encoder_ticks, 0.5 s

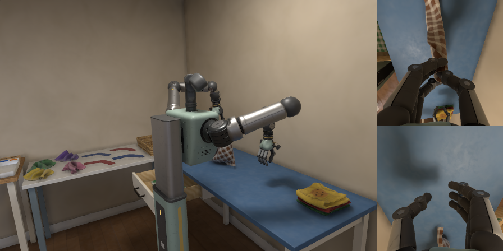R joints 114 33 -114 110 -72 15 -14, 497 -149 1002, 0 2 -100, -100 0 0, 35, tips 0 -27 145, 23 25 147, 0 26 147, -23 25 146. L joints 149 50 -130 115 -80 28 -41, 488 309 1166, 14 0 -99, 98 -11 14, 0, tips 0 0 141, 23 5 141, 0 -13 148, -23 4 142. Torso joints 752. Base. Camera -657 -1152 1559, 50 84 -21, 85 -52 -5
3345,2420,753,3303,1227,2222,1891,35,0,-27,145,23,25,147,0,26,147,-23,25,146,3743,2619,573,3352,1142,2369,1587,0,0,0,141,23,5,141,0,-13,148,-23,4,142,752,0,0,2048

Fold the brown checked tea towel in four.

3345,2420,753,3304,1228,2222,1890,35,0,-27,145,23,25,147,0,26,147,-23,25,146,3763,2605,562,3354,1155,2380,1605,0,0,-13,133,23,4,141,0,6,141,-23,6,141,752,0,0,2048
